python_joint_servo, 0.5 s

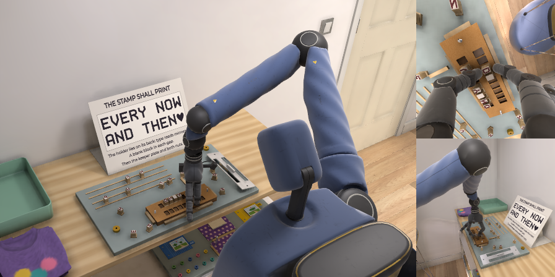R joints 122 25 -121 125 -60 15 33, 602 -67 67, -1 0 -100, -89 46 1, 71, tips 0 -18 177, 15 24 178, -15 126 155. Torso joints 551. Base. Camera -498 650 1310, 66 -46 -60, -54 -84 6
arm.servo_j([2.133, 0.436, -2.116, 2.179, -1.055, 0.264, 0.581])
arm.gripper.move(0.071)
arm.move_thumb(0.000, -0.018, 0.177)
arm.move_index(0.015, 0.024, 0.178)
arm.move_middle(-0.015, 0.126, 0.155)
torso.move(0.551)
base.move(0.000, 0.000, 0.000)

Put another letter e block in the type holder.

arm.servo_j([2.160, 0.445, -2.106, 2.168, -1.068, 0.303, 0.578])
arm.move_thumb(0.000, -0.019, 0.177)
arm.move_middle(-0.015, 0.126, 0.156)
torso.move(0.550)
